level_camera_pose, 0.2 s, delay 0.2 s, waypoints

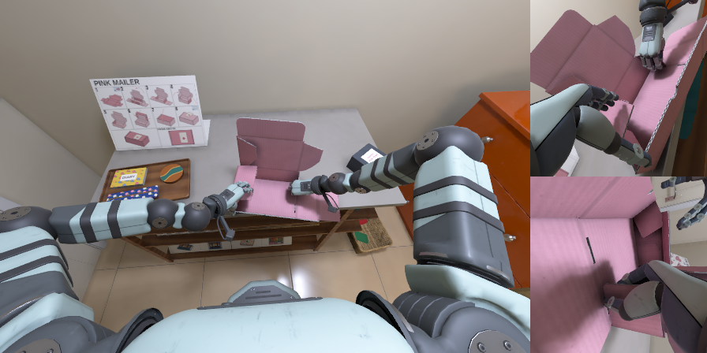R 122 681 390, -8 90 44, -100 -7 -5, 0, tips 14 32 104, 18 41 104, 3 41 103, -10 40 101. L -78 586 298, 16 96 24, -52 29 -80, 81, tips 12 11 103, 18 -89 104, 4 -89 105, -11 -90 102. Base. Head -4 56. Camera 1497, 0 83 56, 100 0 0
R531670347492590544400493495000t500500500i500500500m500500500r500500500 L480647325516596524448529420081t500500500i500500500m500500500r500500500 B500500500 E500500

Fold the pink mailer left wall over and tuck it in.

R531674348493590543400495495000t502526487i498486492m501496498r500501500 L480648326519594527447533422081t500500501i500501500 B500501500
